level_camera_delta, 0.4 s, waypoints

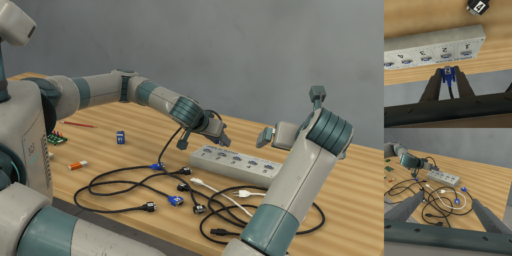R 209 488 1033, -5 52 85, 97 23 -8, 128. L 84 687 1524, 43 64 63, -83 0 56, 33. Camera 780, -1 39 92, 100 2 0

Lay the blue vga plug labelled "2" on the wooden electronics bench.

R500500500500500500500 L509494515456481493490
